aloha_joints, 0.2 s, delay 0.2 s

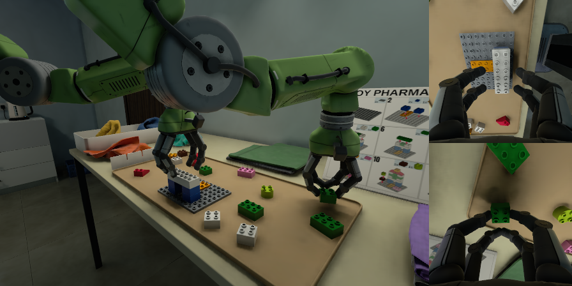R joints 12 25 9 63 150 110 13, 603 -286 806, 13 7 -99, -50 87 0, 24, tips 18 -20 146, 18 21 146, -18 6 145, -18 -3 146. L joints -36 -23 59 68 48 -131 83, 381 -19 847, 0 0 -100, -100 0 0, 52, tips 18 33 146, 18 -34 146, -18 -34 146, -18 34 146. Torso joints 744. Base. Camera 118 -455 1031, 63 74 -24, 75 -66 -3
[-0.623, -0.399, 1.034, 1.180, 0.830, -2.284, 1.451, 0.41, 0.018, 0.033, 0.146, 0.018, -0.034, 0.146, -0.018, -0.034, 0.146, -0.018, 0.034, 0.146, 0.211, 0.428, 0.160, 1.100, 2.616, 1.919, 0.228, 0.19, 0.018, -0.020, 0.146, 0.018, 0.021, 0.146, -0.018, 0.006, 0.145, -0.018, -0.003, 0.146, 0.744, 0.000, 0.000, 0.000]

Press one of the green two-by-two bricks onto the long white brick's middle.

[-0.517, -0.383, 1.021, 1.213, 0.861, -2.362, 1.143, 0.43, 0.018, 0.035, 0.146, 0.018, -0.036, 0.146, -0.018, -0.035, 0.147, -0.018, 0.035, 0.146, 0.072, 0.160, 0.294, 1.398, 2.462, 2.140, 0.376, 0.08, 0.018, 0.013, 0.127, 0.018, -0.026, 0.116, -0.018, -0.036, 0.110, -0.018, 0.040, 0.109, 0.744, 0.000, 0.000, 0.000]
